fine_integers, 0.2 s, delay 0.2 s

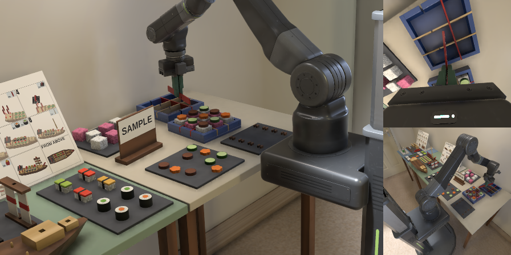R 674 -100 91, -1 0 -100, -37 -93 0, 3. Base. Camera -763 1358 800, 64 -67 -38, -74 -67 -6
67428,-9980,9085,-30840,5831,108,276,0,0,0

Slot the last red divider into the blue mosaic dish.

74402,-9924,5461,-31349,1172,20,0,2,4,5
